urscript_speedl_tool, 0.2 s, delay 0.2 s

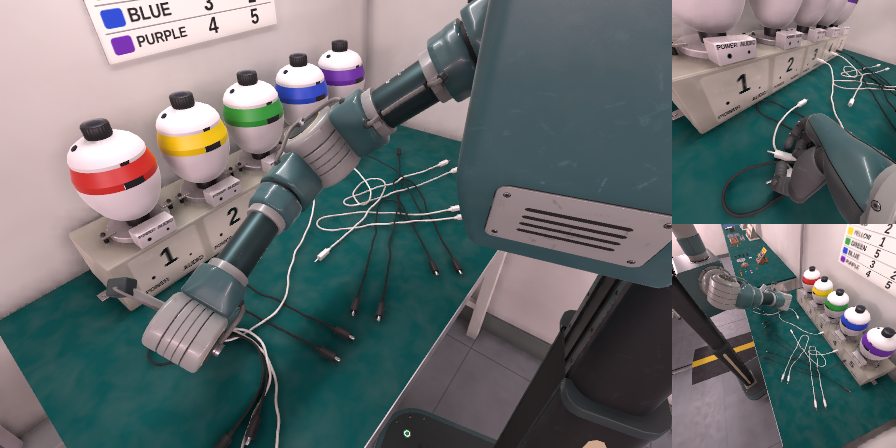R -252 523 388, -44 88 15, 31 -1 95, 11, tips 17 28 106, 17 66 108, 6 43 74, -10 40 66, -21 39 60. Base. Camera 538, -2 62 78, 100 3 0

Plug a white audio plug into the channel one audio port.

speedl(in_tool([0.018, 0.026, 0.074, 0.01, 0.00, -0.06]), a=5)
rq_move(217)
set_thumb([0.000, 0.000, 0.000])
set_index([0.000, 0.000, 0.000])
set_middle([0.000, 0.000, 0.000])
set_ring([0.000, 0.000, 0.000])
set_little([0.000, 0.000, 0.000])
set_base([0.000, 0.000, 0.00])
